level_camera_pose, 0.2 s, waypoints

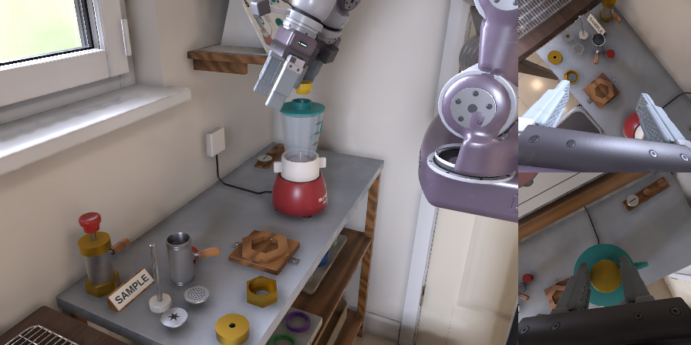R 99 235 1055, -33 88 33, 70 -1 72, 42. L 14 206 806, -44 89 -9, -21 -1 98, 94. Base. Camera 575, -1 41 91, 100 2 0
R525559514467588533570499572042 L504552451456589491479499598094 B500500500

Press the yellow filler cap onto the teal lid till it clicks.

R524561512467588533570499572032
